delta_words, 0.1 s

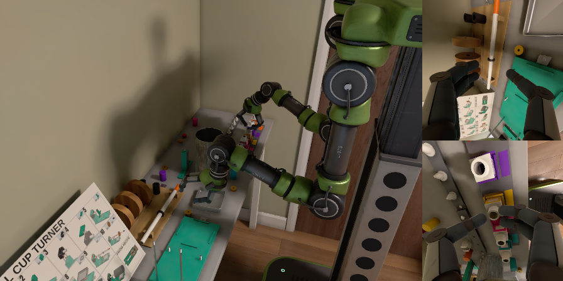R 195 868 1513, -8 100 5, 89 9 -46, 19, tips 0 -18 129, 12 17 131, -12 18 131. L -61 823 966, -68 71 21, 67 71 -21, 47, tips 0 33 145, 12 -31 147, -12 -31 147. Base. Camera 1751, 1 53 85, 100 -2 0

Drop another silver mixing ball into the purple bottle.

R left 1 up 2 close 1t500500500i500500500m500500500 L right 0 tipaway 0 open 1t500500500i500499500m500499500
